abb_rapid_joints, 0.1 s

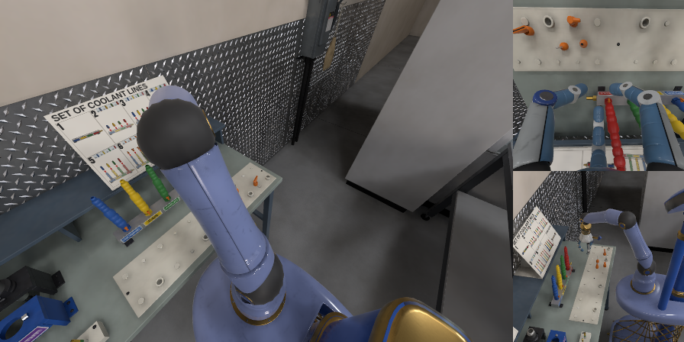R joints -8 20 -36 103 14 62 -94, 462 -153 198, 0 2 -100, 49 87 2, 39, tips 0 -27 146, 24 13 147, -23 14 146. Torso joints 531. Base. Camera -10 90 730, 43 -52 -74, -77 -64 0
MoveAbsJ [-7.8,20.0,-36.0,102.8,14.4,62.1,-94.0], vmax, fine, tool0;
g_MoveTo 38.6;
Set_thumb [0.0,-27.3,146.4];
Set_index [23.7,13.5,146.7];
Set_middle [-23.5,13.9,146.3];
Set_torso [531.3];
Set_base [0.0,0.0,0.0];

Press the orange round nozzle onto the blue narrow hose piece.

MoveAbsJ [-4.0,20.1,-35.8,111.5,15.3,53.6,-100.0], vmax, fine, tool0;
g_MoveTo 38.9;
Set_thumb [0.0,-28.0,146.2];
Set_index [23.5,14.0,146.9];
Set_middle [-23.6,13.9,146.2];
Set_base [-0.1,0.0,0.0];
